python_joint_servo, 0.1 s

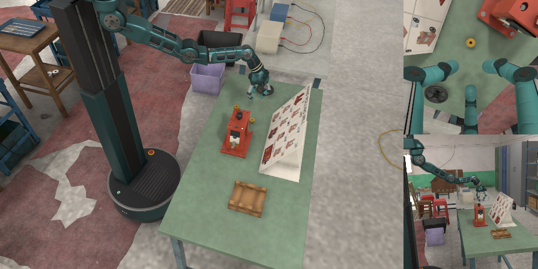R joints -33 51 41 -18 -55 -151, 625 308 210, 0 0 -100, -99 -16 0, 40, tips 0 -28 152, 24 14 152, -25 14 152. Torso joints 820. Base. Camera 958 -838 1233, -33 57 -75, 88 48 -2
arm.servo_j([-0.568, 0.899, 0.709, -0.317, -0.969, -2.641])
arm.gripper.move(0.040)
arm.move_thumb(0.000, -0.028, 0.152)
arm.move_index(0.024, 0.014, 0.152)
arm.move_middle(-0.025, 0.014, 0.152)
torso.move(0.820)
base.move(0.000, 0.000, 0.000)

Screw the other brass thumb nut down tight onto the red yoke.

arm.servo_j([-0.568, 0.897, 0.724, -0.314, -0.982, -2.646])
torso.move(0.798)
